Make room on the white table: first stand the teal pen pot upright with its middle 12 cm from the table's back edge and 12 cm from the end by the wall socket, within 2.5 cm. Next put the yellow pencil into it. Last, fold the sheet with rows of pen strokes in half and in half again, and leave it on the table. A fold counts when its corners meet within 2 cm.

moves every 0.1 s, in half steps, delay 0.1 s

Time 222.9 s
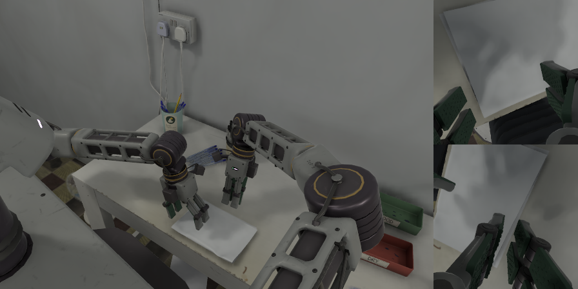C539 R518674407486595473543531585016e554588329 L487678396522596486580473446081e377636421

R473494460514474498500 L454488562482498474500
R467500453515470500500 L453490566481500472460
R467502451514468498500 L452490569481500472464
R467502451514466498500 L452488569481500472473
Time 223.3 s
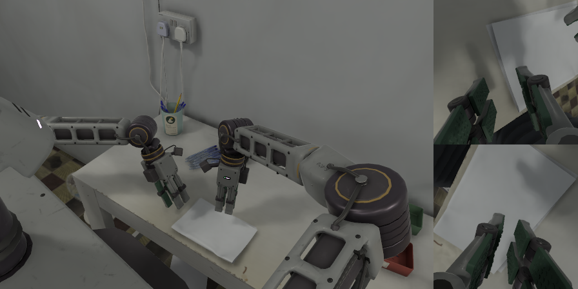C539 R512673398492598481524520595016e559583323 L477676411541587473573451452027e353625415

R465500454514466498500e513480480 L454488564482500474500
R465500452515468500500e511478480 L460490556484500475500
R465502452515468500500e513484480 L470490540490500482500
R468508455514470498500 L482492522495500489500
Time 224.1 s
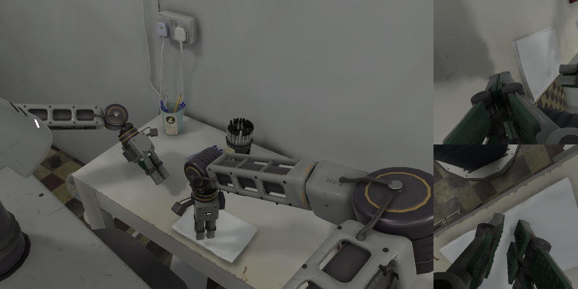C539 R499678380500600500481500598016e564577315 L464673429561568460557427462000e340612409

R498540494
R498528494 L499496496
R499516496502500499500
R501508496
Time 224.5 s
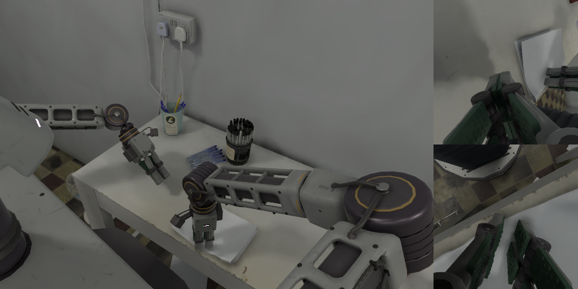C539 R498687379500600500480500598016e563582318 L464673429561568460557427462000e340612409

R501508496
hold
hold
hold
hold
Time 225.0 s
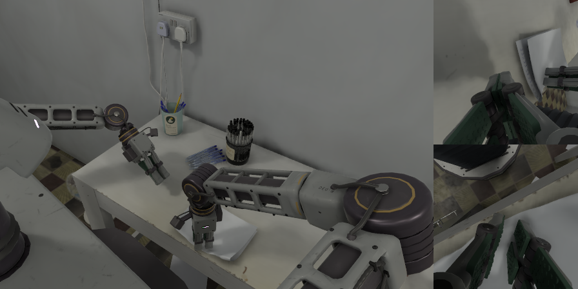C539 R498687379500600501480499598016e563582318 L464673429561568460557427462000e340612409

R499508498500504500500
R498508501500512500500
R495508506500520500500
R494508508500528500500
R493508511500534500500e486502517
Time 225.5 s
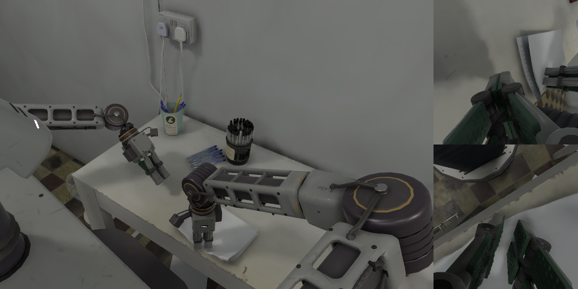C539 R498687380500600500488500599016e563582318 L464673429561568460557427462000e340612409

R491508513500536500500
R491508513500536500500
R491508513502536499500
R491508513502536499500
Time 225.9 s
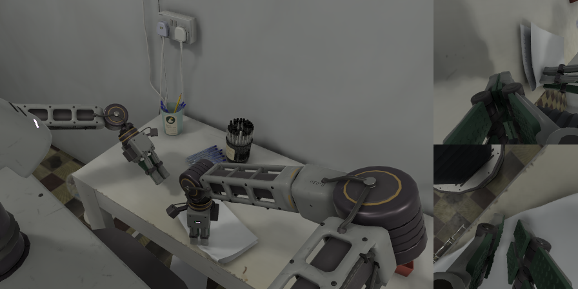C539 R496687383500600500513500599016e561582321 L464673429561568460557427462000e340612409

R491508513500536500500
R491508513500536500500
R491508513502536499500
R493508512502538499500
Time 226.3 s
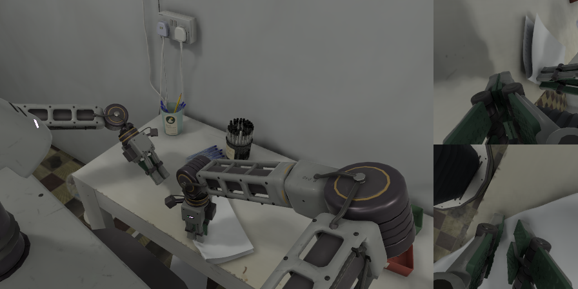C539 R494687386500600500540500592016e558582323 L464673429561568460557427462000e340612409

R491508513500538500500
R491508513500536500500
R491508513502536499500e484502515
R491508513502536499500e482500516
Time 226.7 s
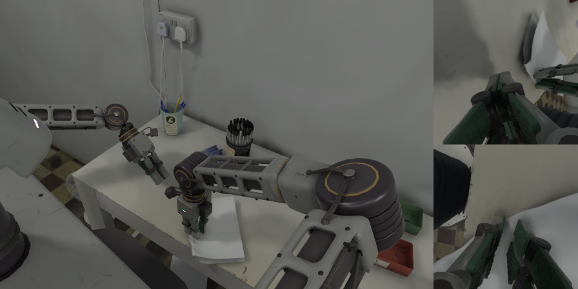C539 R492687390500600500563500578016e556583326 L464673429561568460557427462000e340612409

R491508513502536499500
R491508513502536501500
R491508513502538501500
R491508513502538499500
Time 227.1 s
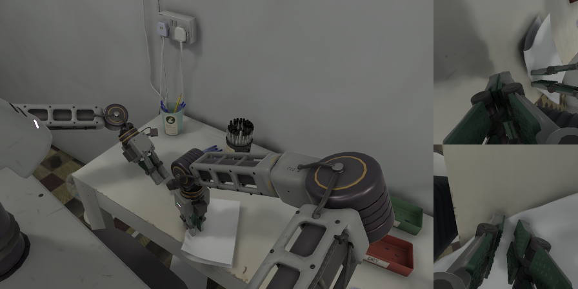C539 R490687393500600500582500558016e553582328 L464673429561568460557427462000e340612409

R491508513502536499500
R491508511502534499500
R493508511502530499500
R494508508502524499500
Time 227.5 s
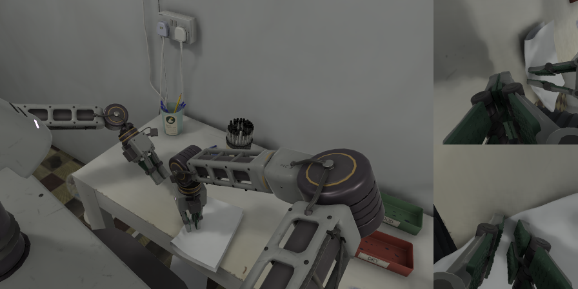C539 R488687396500600500594500534016e550582330 L464673429561568460557427462000e340612409

R497506503502516499500
R498498501
R499488498
R499474490503496497500
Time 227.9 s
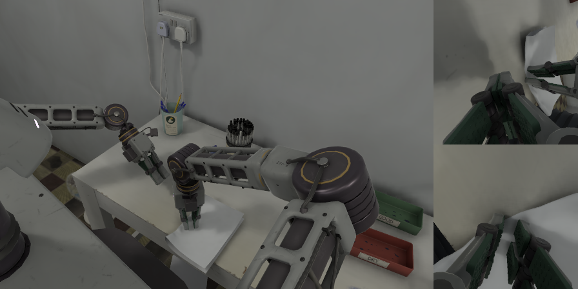C539 R488687397501600500597500522016e549582331 L464673429561568460557427462000e340612409

R500464479506490492500
R502470466509482487500
R505482459512476484504
R504488457514474483500e489458491
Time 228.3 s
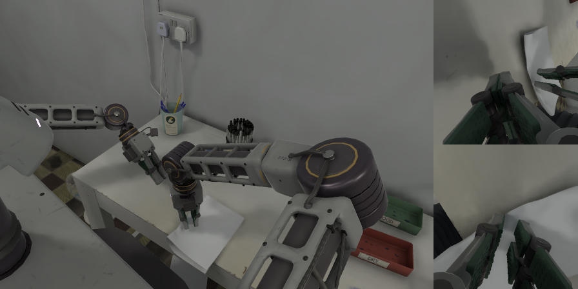C539 R488681393506600504595493530016e549576329 L464673429561568460557427462000e340612409

R501488456511474482512
R503488455511472482500
R503490455513472481509 L501496498
R503490455513474481500 L514496498
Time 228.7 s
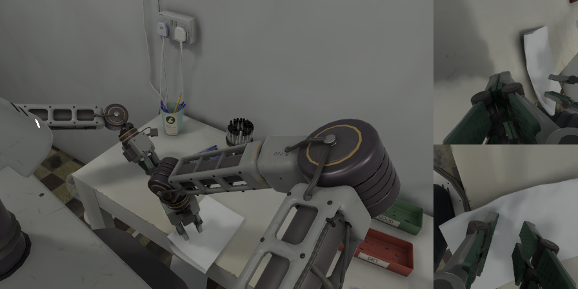C539 R488679384517597517585477547030e547566326 L464673429561568460557427462000e340612409

R503488455511474482510 L529494500
R503488455511474480500 L552492501
R503490455511474480509 L571492500500498500500
R501490456513472481500 L582492501
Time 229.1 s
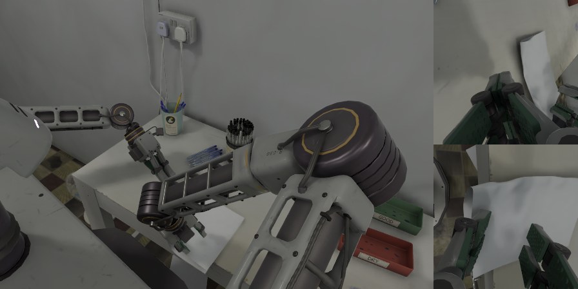C539 R489677374526592531569460560048e544558324 L471673429561568460557427462000e345619411

R501492456513474481500e471474502 L581494499
R503500460513478481500e462484513 L574500489
R503512468515482481500 L565510479501498502500
R500526479520488482500 L555516473
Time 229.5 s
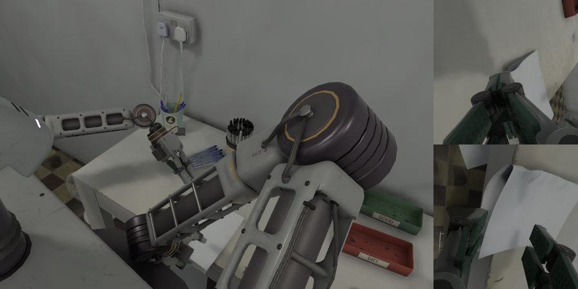C539 R490677365531583546550445567055e537553325 L488672429561568460557427463000e359631416

R499538488520494484500 L545520470
R498532494516498489500 L532514476
R499520496510500493500e487538527 L520508484
L510502491
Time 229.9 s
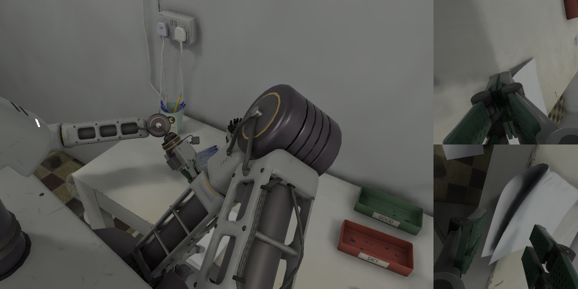C539 R490684363537572558539431561055e527560335 L498677424561568460558427464000e367636418

R501502496
hold
hold
R499500498e513510500 L500504494499502498500
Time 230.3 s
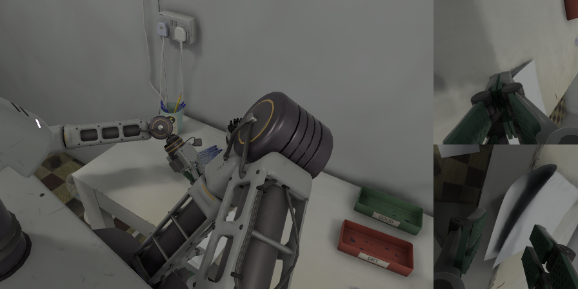C539 R490685362538571560538429560055e526563337 L500678423561569461558427464000e368637418

R499502498500502500491e519520501 L501514489
R499506498e521524502 L501524483502502499500
R500508500501502502474e515526502 L501530481502504499500
R500508500e511520503 L500528485
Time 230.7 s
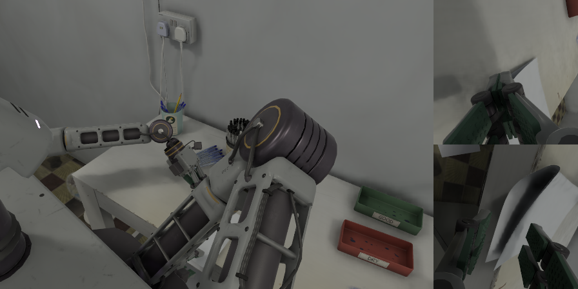C539 R489686363539571559538429560047e529567337 L500681421561568460557427463000e368639417

R498508501500502500500 L500522492500502500500
R498506499 L501512496
R499504498500502500500 L499506496
R502500499 L499502496
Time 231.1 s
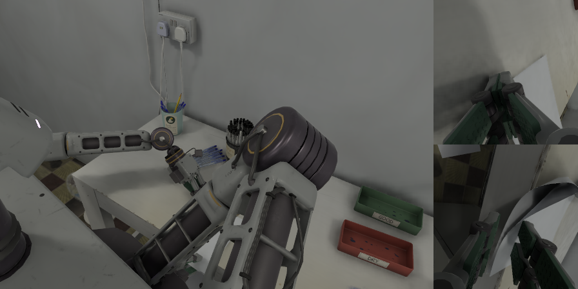C539 R489688363539571559539429559026e530570338 L500686420561568459556427462000e368640416

R502494501500500500483
R503492503
R506492505500500500474
R506492505
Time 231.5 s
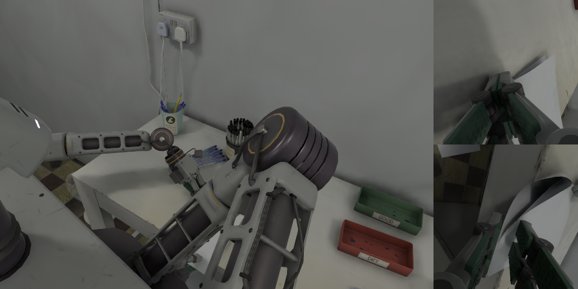C539 R490688364539571558540429559013e531570338 L500687420561568459556426462000e368641416

R502492501
R502494499
hold
hold
